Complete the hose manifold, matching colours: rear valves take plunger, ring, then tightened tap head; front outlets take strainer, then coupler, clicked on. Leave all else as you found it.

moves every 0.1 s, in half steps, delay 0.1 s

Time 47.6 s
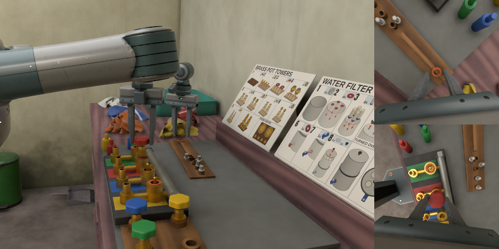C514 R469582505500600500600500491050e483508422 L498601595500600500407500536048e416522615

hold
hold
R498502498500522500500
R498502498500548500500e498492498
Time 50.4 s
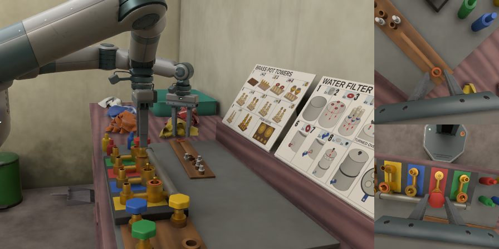C514 R469583506501600499492501600050e473481428 L498601595500600500407500536048e416522615

R497502497502646500500e480460518
R497502497502642500500
R497502497502624500500
R498502498502600498500
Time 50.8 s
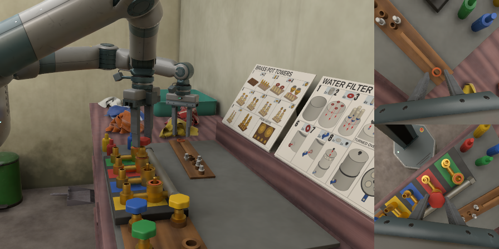C514 R469583506500600499564501577050e470474431 L499601595500600500407500536048e416522615

R498500498502564498500
hold
hold
hold
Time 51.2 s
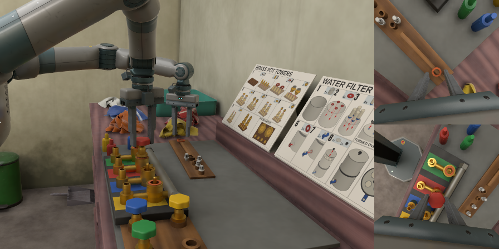C514 R469583505500600499582500557050e468471432 L498601595500600500407500536048e416522615

R498500498500502500500
hold
hold
hold
R498502498500454500514
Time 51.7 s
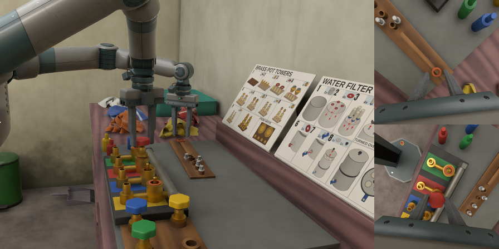C514 R469583506500600499583501556050e468471433 L498601595500600500407500536048e416522615

R498502498500410500500
R498500498502372500500
R498498498502358500500e528548477
R498498498502352498500
